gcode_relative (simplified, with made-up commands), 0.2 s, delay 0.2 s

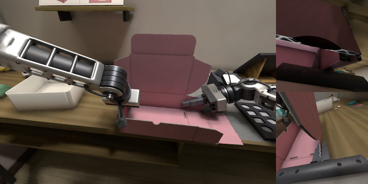R 529 -156 34, 7 93 -37, 100 -8 -2, 2. L 511 69 24, 58 -5 -81, 9 100 0, 9. Base. Head 3 32. Camera 129 5 329, 85 5 -53, 6 -100 0

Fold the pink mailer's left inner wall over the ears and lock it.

T1 G91 G1 X0.4 Y0.1 Z0.4 A0.1 B0.1 C-0.3 S22.3
T2 G91 G1 X0.0 Y0.0 Z0.0 A0.0 B0.0 C0.0 S0.0
